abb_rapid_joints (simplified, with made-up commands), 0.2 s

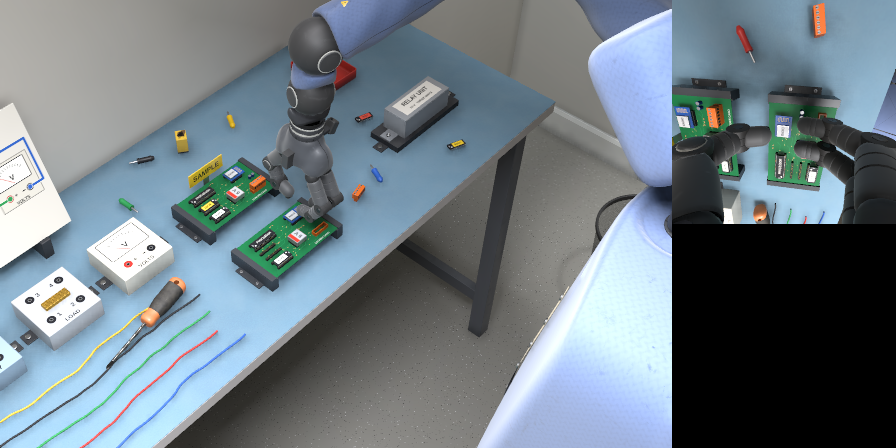R joints 104 35 -121 108 -61 1 -18, 754 -163 65, 8 6 -100, -100 2 -8, 27, tips 0 -26 158, 15 24 160, -15 23 159. Torso joints 714. Base. Camera -120 744 1373, 44 -51 -74, -75 -66 1
MoveAbsJ [104.4,34.7,-120.8,107.6,-60.6,0.9,-18.3], v10, fine, tool0;
g_MoveTo 27.5;
Set_thumb [0.0,-26.1,158.0];
Set_index [15.2,24.4,159.6];
Set_middle [-15.2,23.3,159.1];
Set_torso [714.3];
Set_base [0.0,0.0,0.0];

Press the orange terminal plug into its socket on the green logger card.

MoveAbsJ [106.6,42.0,-122.2,114.3,-52.8,-5.1,-21.9], v150, fine, tool0;
g_MoveTo 27.7;
Set_thumb [0.0,-26.0,158.0];
Set_index [15.2,24.6,159.7];
Set_middle [-15.2,24.1,160.0];
Set_base [0.1,0.1,0.1];
